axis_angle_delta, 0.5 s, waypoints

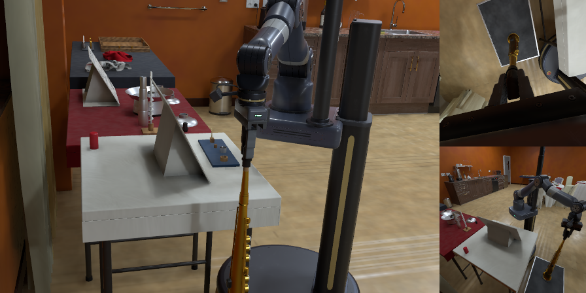R 68 640 235, 0 1 -100, 52 -85 -1, 20. Base. Camera -177 1749 638, 26 -91 -33, -96 -29 5

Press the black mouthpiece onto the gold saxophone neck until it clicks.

position: 0.0 -0.2 -2.4; rotation: -1.00 -0.08 0.04 0.2; gripper: 0.0
base: 0.0 0.0 0.0
